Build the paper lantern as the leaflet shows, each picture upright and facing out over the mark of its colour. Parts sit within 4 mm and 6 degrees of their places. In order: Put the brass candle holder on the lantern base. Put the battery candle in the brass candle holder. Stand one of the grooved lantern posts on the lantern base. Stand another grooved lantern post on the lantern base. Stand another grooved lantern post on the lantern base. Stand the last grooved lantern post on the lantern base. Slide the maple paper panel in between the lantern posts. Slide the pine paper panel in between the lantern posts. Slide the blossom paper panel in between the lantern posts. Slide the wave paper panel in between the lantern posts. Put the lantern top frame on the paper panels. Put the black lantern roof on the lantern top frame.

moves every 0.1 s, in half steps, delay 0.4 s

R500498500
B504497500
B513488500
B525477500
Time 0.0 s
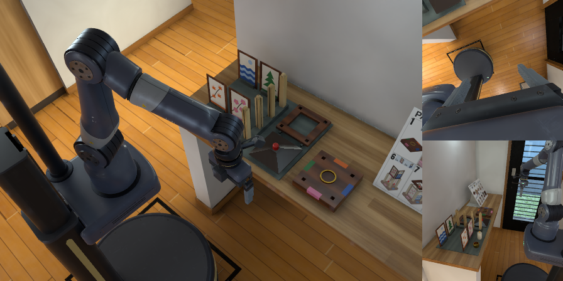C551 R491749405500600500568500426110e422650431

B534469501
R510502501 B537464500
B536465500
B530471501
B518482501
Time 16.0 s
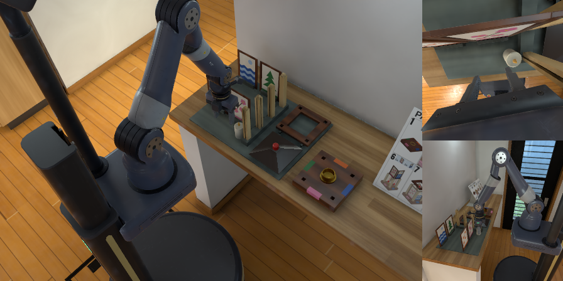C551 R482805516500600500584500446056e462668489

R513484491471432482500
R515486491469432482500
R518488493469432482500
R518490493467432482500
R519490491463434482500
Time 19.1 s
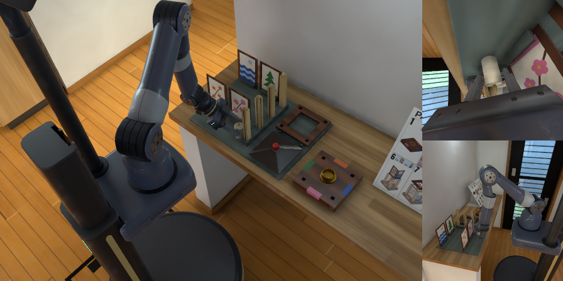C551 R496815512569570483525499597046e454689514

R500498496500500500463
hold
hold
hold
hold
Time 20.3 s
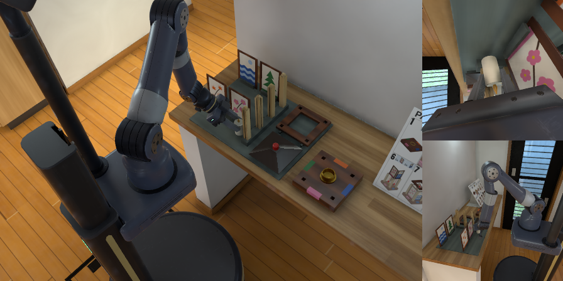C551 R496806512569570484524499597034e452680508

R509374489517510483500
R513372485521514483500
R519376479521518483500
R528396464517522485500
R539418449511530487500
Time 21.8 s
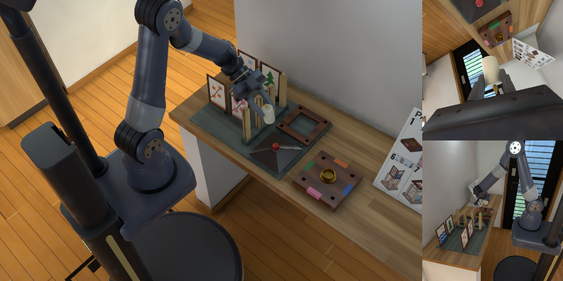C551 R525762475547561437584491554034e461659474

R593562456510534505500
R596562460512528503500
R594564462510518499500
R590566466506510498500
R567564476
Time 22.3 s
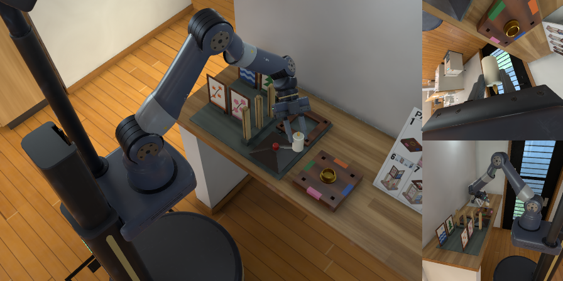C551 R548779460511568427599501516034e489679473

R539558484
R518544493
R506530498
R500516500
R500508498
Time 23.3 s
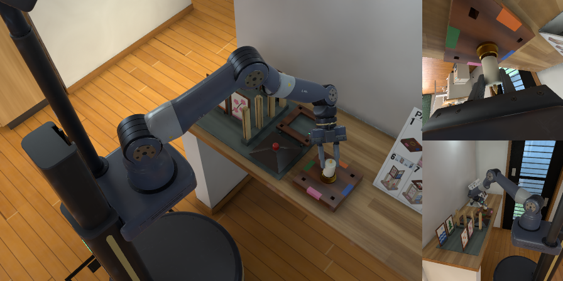C551 R569801453505571430600500507034e506704470

R502500500498500500500
R504500502
R502504502498500500500
R500508500
R500512498
R500512498
R500510498
R500510498
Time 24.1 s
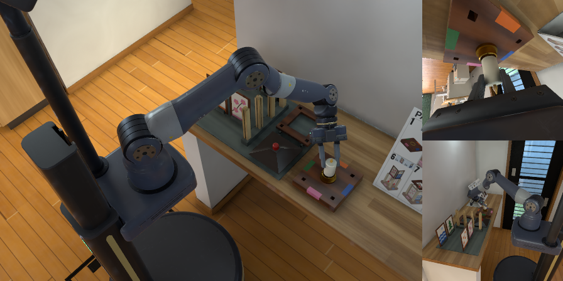C551 R569802454505570429600500507034e507706471

R500510498
R500510498
R500510498
R500510498500500500518
hold
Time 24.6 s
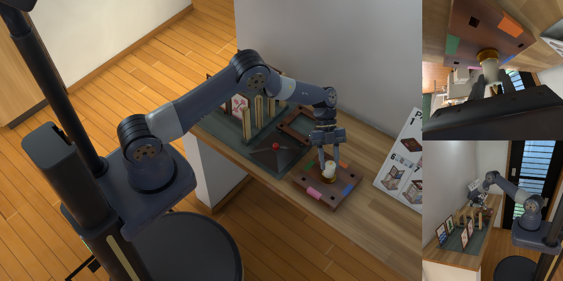C551 R569805454505570429600500507034e507708471

hold
hold
hold
hold
R500478496
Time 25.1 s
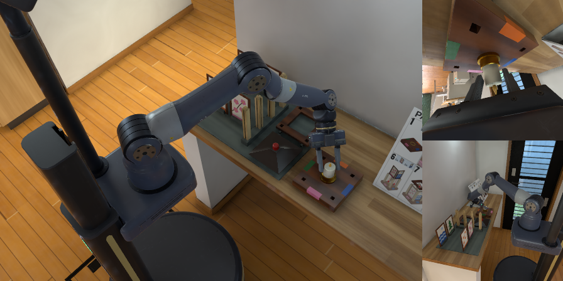C551 R569807454505570429600500507052e508710471

R498456498
R494438500
R485432509500500500490
R458430527
R427436547502498502500
R410444560515488511500
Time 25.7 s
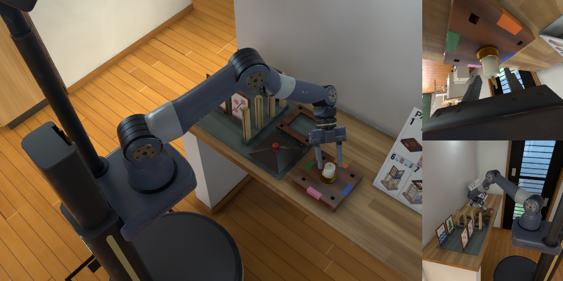C551 R569799454505570429600500507052e506704471

R406452566527476520500
R404456568536470524500
R398458572544468525500
R400460574546466523500
R401458576547464519500
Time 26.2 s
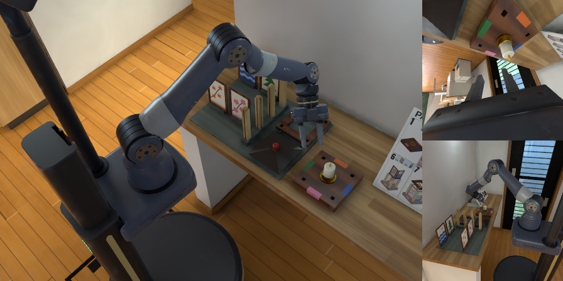C551 R550783467506577437598506517042e491681474

R401458576547464515500
R401458576547464511500
R404464572541466507500
R412474564532468506500
R437498546523476509500
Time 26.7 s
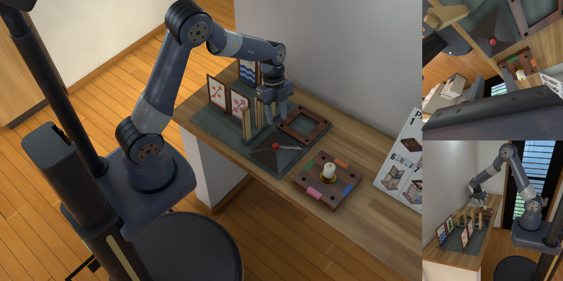C551 R523772488505597474585509551042e467659467

R462518526513486509500
R483526511
R494524502502498502500
R498516498
R500508498
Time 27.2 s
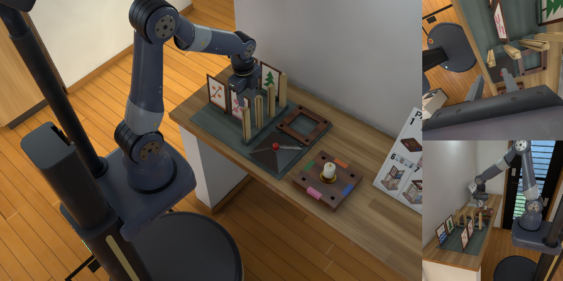C551 R503769503502600500570499572042e454652463

hold
hold
hold
R502514498
R504530498500500502500
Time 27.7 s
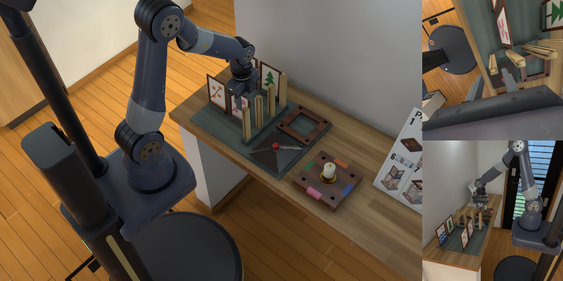C551 R502773504501600501569499572042e456654464

R502544498
R502548500
R500544500
R500534498500500500500
R500520496
hold
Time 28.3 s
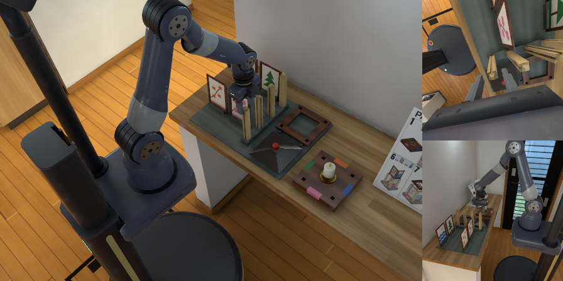C551 R503782504500600501569500572042e461657469

hold
R500498498500500500460
R500498498500500500460
R502498496500500500463
hold
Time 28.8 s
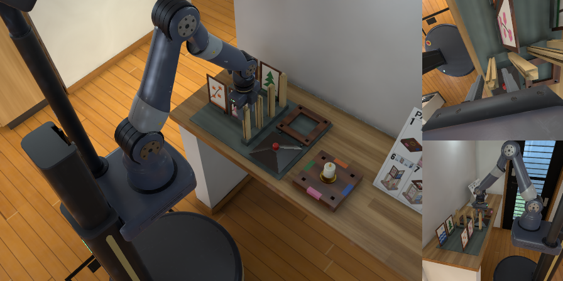C551 R503787504500600500569500572042e464659471

hold
hold
hold
hold
R500480498
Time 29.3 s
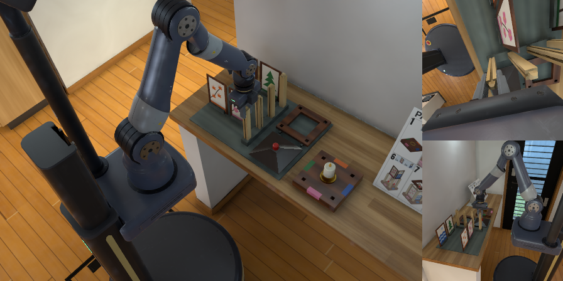C551 R503786504500600500569500572020e464659471

R500458498
R504436494500508500500
R511424485500516500500
R532432462500526500500
R554448439500536500500
R573468421500546500500
R581484413500552500500
R584494409498556500500
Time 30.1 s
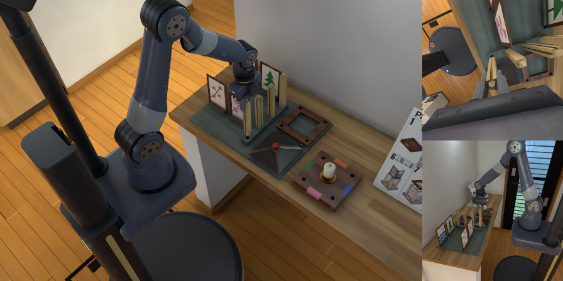C551 R505772502500600500575500566020e457653463

R586498408498560500500
R584502409498562500500
R584504407500562500500
R586506408500562498500
R586506406498562498500
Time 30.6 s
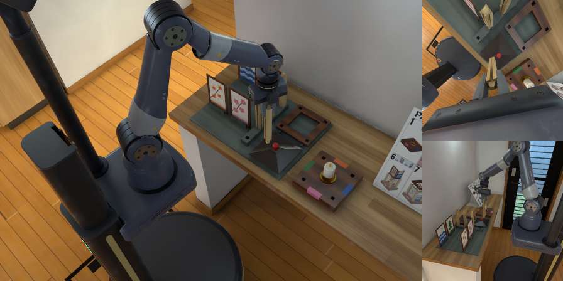C551 R525766480499600500597501525020e465655454

R584508409498558500500
R584510409500556500500
R583512411500550500500
R577518417498544500500
R558528436498534498500
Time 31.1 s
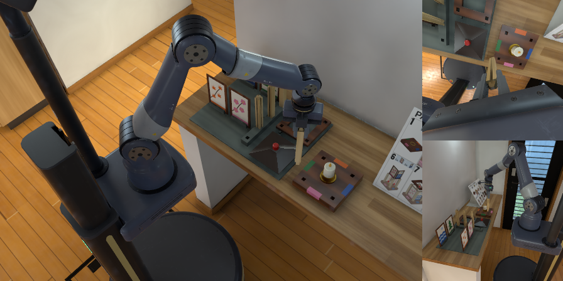C551 R549767456499600500594501467020e481664445

R536536460500522498500
R517534481500512498500
R505526492
R502516496
R500508498
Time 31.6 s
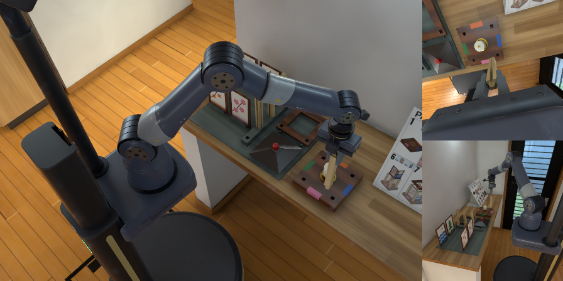C551 R568773435499600500574501432020e494676437

hold
hold
hold
R500500498500498500500
R504504496
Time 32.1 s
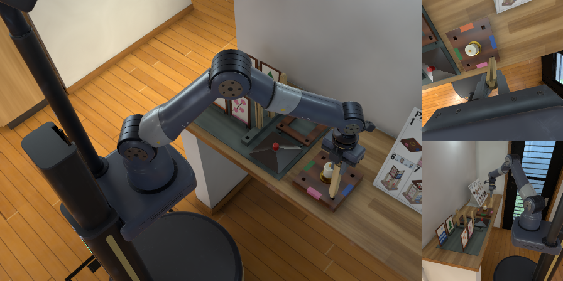C551 R569778434500600500571500430020e496678436

R504506496500498500500
R502508496
R502510498
R500512498
R500510498
R500510498
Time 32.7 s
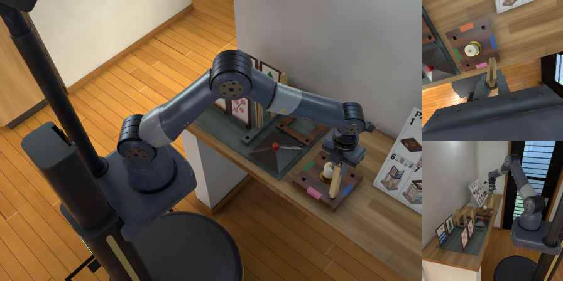C551 R570779434500600500572500431020e497679436

R500512498502500502500
R500510498
R500510498
R498512498
R498512498
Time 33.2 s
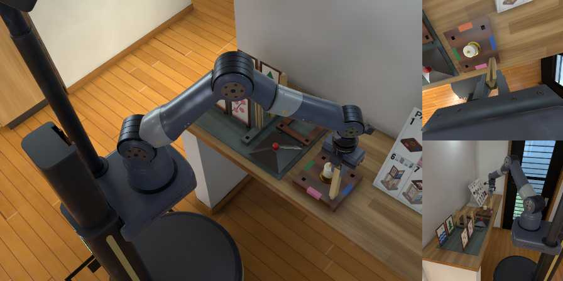C551 R570782434500600499572500431020e498680436

R500510498500500500516
R500506498
hold
hold
hold
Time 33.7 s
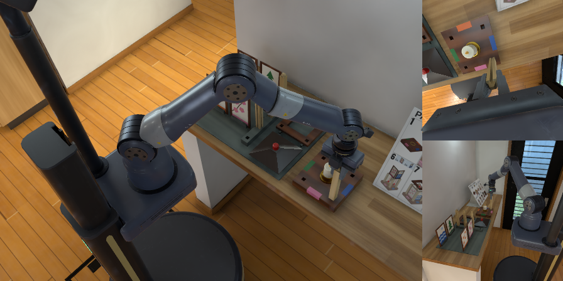C551 R570785434500600500572500431021e499682436

hold
R500480496
R500460496
R500438498
R498432502502500500506
R490438525
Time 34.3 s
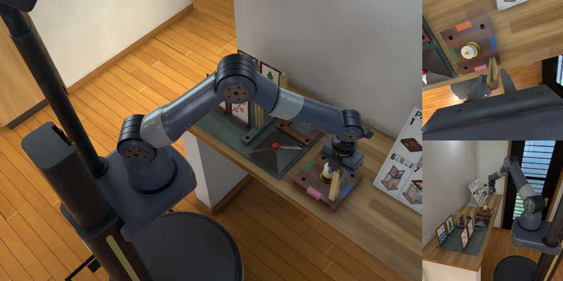C551 R570785434500600500572500431036e498681436

R477456550
R465470578
R456480597
R451486607
R449488609
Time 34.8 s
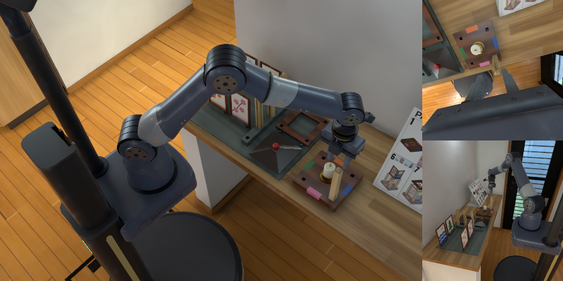C551 R567769440500600500572500431042e492673439

R449490609
R449492607
R449494607
R449492609
R451492609
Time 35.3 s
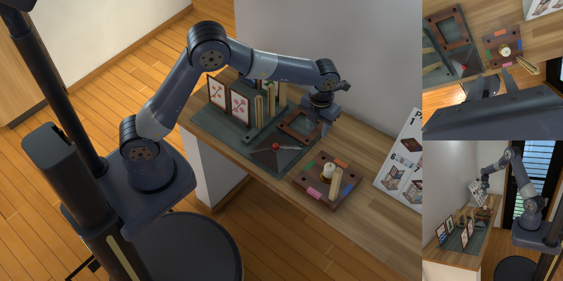C551 R554765469500600500572500431042e482665452

R451494607
R449496609
R451496607
R452502605
R456510595
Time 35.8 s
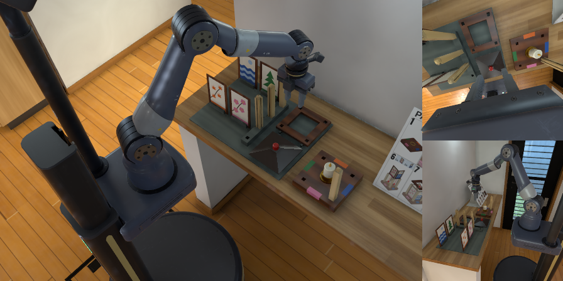C551 R540764500500600500572500431042e474663465

R466522570
R480532539
R493532514
R498524502
R500514496
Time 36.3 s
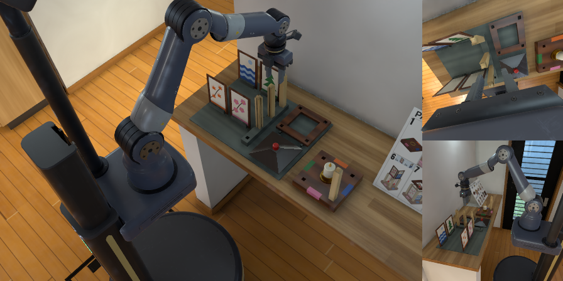C551 R528766526500600500572500431042e471666477

R500508496502500500500
hold
hold
hold
R502514498
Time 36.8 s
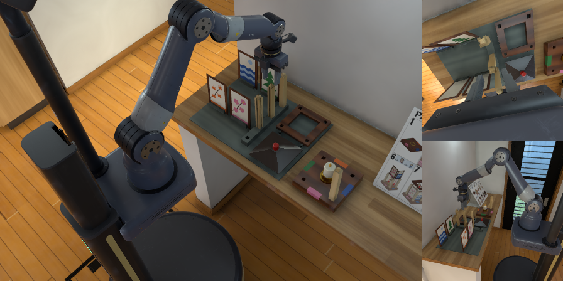C551 R527772529500600501572500431042e472668480

R502530498
R502544498
R500552498
R500548500
R500536498
R500518498
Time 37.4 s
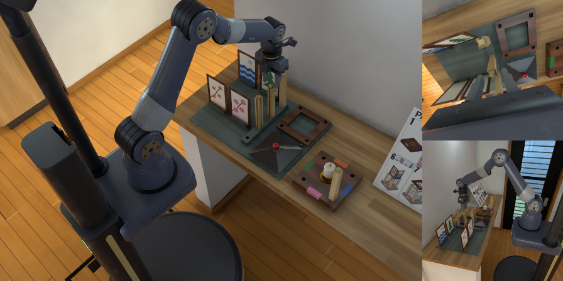C551 R527778529500600501572501431042e475671481

hold
R500498498
R500498496500502500460
R500498496500502500460
R500498496502500500460
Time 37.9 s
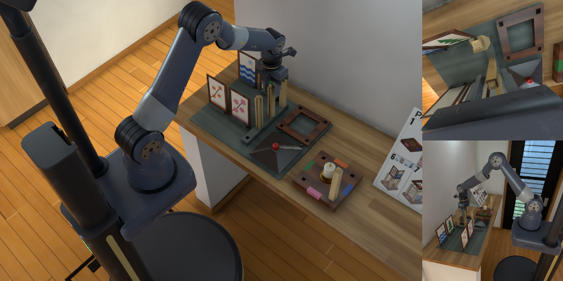C551 R527786529500600501572501431042e477674484

hold
R500498498500500500500
hold
hold
hold
R500480496
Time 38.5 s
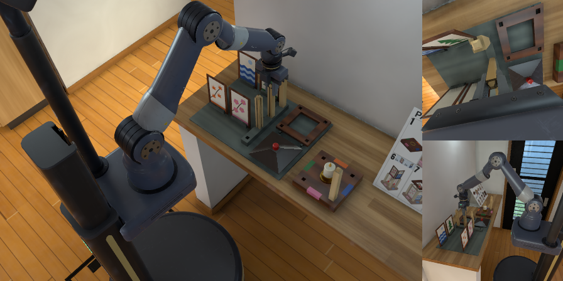C551 R527786529500600501572501430020e477674484

R500460494
R505448490
R513444481
R535454456
R556468432
R571480413
